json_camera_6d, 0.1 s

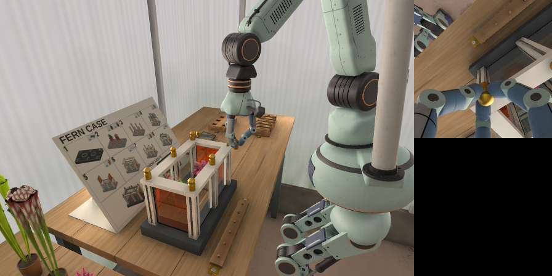R 86 11 686, 1 91 42, -100 -1 5, 8, tips 0 -9 145, 12 7 145, -11 7 146. Base. Camera 504, -2 -91 -42
{"arm": {"position": [0.086, 0.011, 0.686], "rotation": [-0.049, 0.418, -0.907, -0.999, -0.008, 0.050], "gripper": 0.008, "thumb": [0.000, -0.009, 0.145], "index": [0.012, 0.007, 0.145], "middle": [-0.011, 0.007, 0.146]}, "base": [0.000, 0.000, 0.000]}

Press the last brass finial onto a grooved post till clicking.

{"arm": {"position": [0.071, -0.025, 0.702], "rotation": [-0.057, 0.434, -0.899, -0.998, -0.014, 0.057], "gripper": 0.049, "thumb": [0.000, 0.026, 0.116], "index": [-0.030, -0.018, 0.098], "middle": [0.032, -0.018, 0.096]}, "base": [0.000, 0.000, 0.000]}
